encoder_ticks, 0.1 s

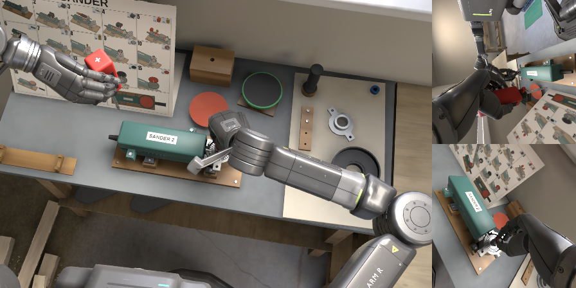R joints 89 37 -82 117 59 -73 53, 464 -46 129, 0 0 -100, 87 49 0, 9, tips 16 36 125, 24 60 126, 6 59 126, -10 40 66, -22 39 59. L joints 105 60 -84 89 143 -75 -121, 497 208 282, 53 -49 -69, 69 72 2, 36, tips 16 -21 124, 22 -72 126, 4 -72 125, -12 -72 121, -27 -88 110. Torso joints 256. Base. Camera 72 -94 1143, 36 5 -93, 16 -99 0
3062,2467,1114,3378,2725,1222,2651,9,16,36,125,24,60,126,6,59,126,-10,40,66,-22,39,59,3243,2733,1088,3059,3675,1194,671,36,16,-21,124,22,-72,126,4,-72,125,-12,-72,121,-27,-88,110,256,0,0,2048

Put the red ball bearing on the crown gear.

3062,2468,1115,3379,2725,1221,2652,7,16,36,125,24,58,125,6,58,125,-10,40,66,-21,39,60,3243,2735,1089,3061,3675,1194,671,21,18,-63,106,21,-50,119,4,-59,121,-11,-64,120,-27,-88,110,257,0,0,2048
